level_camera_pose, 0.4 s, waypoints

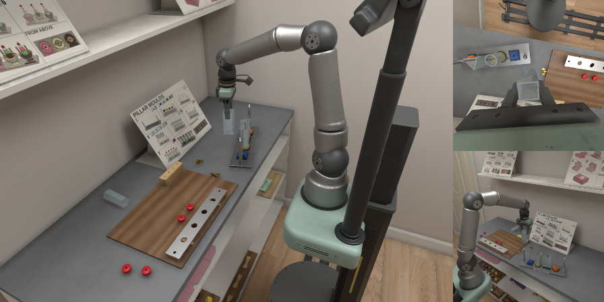R -19 580 1112, -1 100 -1, -20 -1 -98, 39. Camera 1671, -3 57 82, 100 5 0
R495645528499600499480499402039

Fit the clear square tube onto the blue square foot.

R508643541500600500481500402029
